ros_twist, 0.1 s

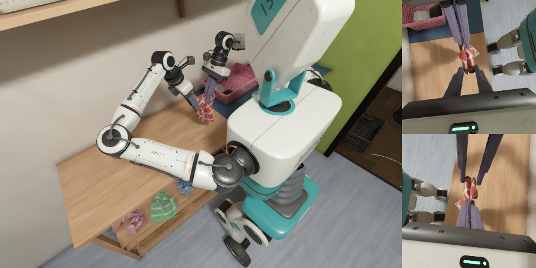R 408 -11 240, 3 44 -90, 100 -7 -1, 4. L 409 61 255, -2 -36 -93, -100 6 0, 33. Base. Camera -118 419 773, 54 -38 -75, -66 -75 -9

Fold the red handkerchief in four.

right_twist: {linear: {x: 0.001, y: -0.009, z: 0.011}, angular: {x: -0.46, y: -0.02, z: 0.00}}
right_gripper: {position: 0.000}
left_twist: {linear: {x: 0.003, y: 0.109, z: 0.023}, angular: {x: -0.38, y: 0.02, z: 0.00}}
left_gripper: {position: 0.033}
cmd_vel: {linear: {x: 0.000, y: 0.000}, angular: {z: 0.00}}
